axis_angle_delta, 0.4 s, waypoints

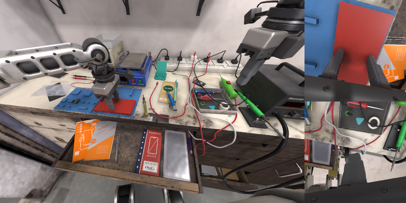R 330 -300 271, 0 0 -100, 17 -98 0, 0. L 446 107 118, 0 0 -100, -96 28 0, 44. Base. Head -8 45. Camera 120 -11 431, 70 -10 -71, -14 -99 0

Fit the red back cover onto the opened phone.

right position: 0.0 0.0 0.0; rotation: 0.52 -0.70 -0.50 0.2; gripper: 0.0
left position: 0.0 0.0 -1.7; rotation: 0.43 0.82 0.37 0.1; gripper: 4.5
base: 0.0 0.0 0.0
head: 0.0 -0.2
